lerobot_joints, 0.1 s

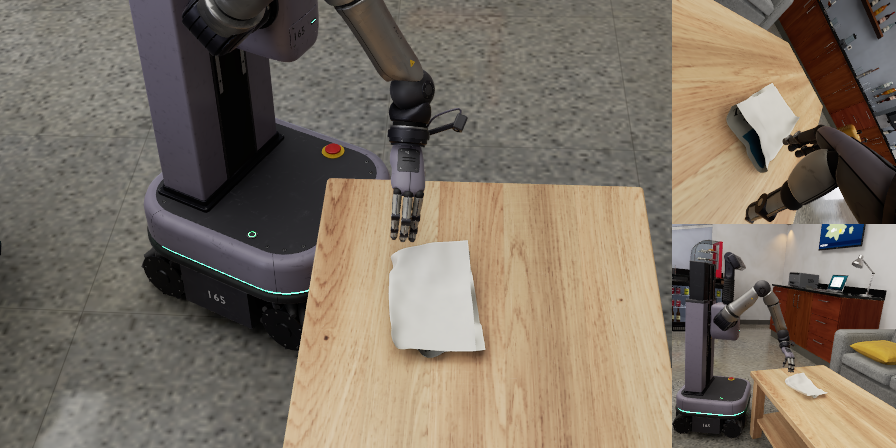R joints 140 7 11 118 -85 -50 134, 452 -215 511, -8 -10 -99, 51 -86 4, 81, tips 13 -7 104, 18 86 105, 4 87 105, -11 87 102. Torso joints 365. Camera 1108 -1379 1699, -42 61 -67, 85 53 -5
{"j1.pos": 140.4, "j2.pos": 6.8, "j3.pos": 11.4, "j4.pos": 118.3, "j5.pos": -84.9, "j6.pos": -50.2, "j7.pos": 134.5, "grip.pos": 100, "thumb_x.pos": 12.6, "thumb_y.pos": -7.4, "thumb_z.pos": 103.9, "index_x.pos": 17.8, "index_y.pos": 86.4, "index_z.pos": 105.2, "middle_x.pos": 3.5, "middle_y.pos": 86.8, "middle_z.pos": 105.4, "ring_x.pos": -10.8, "ring_y.pos": 86.9, "ring_z.pos": 102.4, "t1.pos": 365.1}

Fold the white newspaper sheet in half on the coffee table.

{"j1.pos": 141.4, "j2.pos": 1.6, "j3.pos": 9.6, "j4.pos": 124.1, "j5.pos": -95.1, "j6.pos": -50.0, "j7.pos": 150.2, "grip.pos": 99, "thumb_x.pos": 13.0, "thumb_y.pos": -7.7, "thumb_z.pos": 104.4, "index_x.pos": 17.8, "index_y.pos": 86.2, "index_z.pos": 105.2, "middle_x.pos": 3.6, "middle_y.pos": 86.3, "middle_z.pos": 105.1, "ring_x.pos": -10.8, "ring_y.pos": 86.9, "ring_z.pos": 102.3, "t1.pos": 365.9}
